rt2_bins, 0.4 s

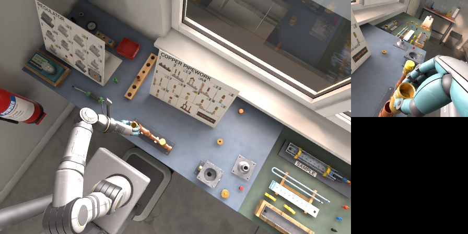R 342 81 287, 39 -3 -92, -6 -100 1, 22, tips 13 23 104, 18 56 105, 4 57 105. Base. Camera 316 -131 1176, 17 9 -98, 55 -84 2

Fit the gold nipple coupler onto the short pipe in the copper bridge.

0 134 130 125 127 129 130 234 128 128 128 128 128 128 128 128 128 128 128 128
